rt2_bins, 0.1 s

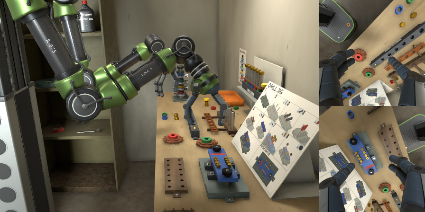R 572 -158 211, -1 -13 -99, -91 41 -4, 79, tips 0 -49 145, 12 47 146, -12 47 147. L 482 297 201, 0 0 -100, 77 64 0, 78, tips 0 48 146, 12 -47 147, -12 -47 147. Base. Camera 410 -1038 531, 2 96 -29, 100 -3 -4

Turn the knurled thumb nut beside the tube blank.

0 131 124 128 128 128 116 120 128 135 127 128 121 128 128 122 128 128 128 128 128 128 128 96 128 128 128 128 128 128 128 128 128 128 128 128
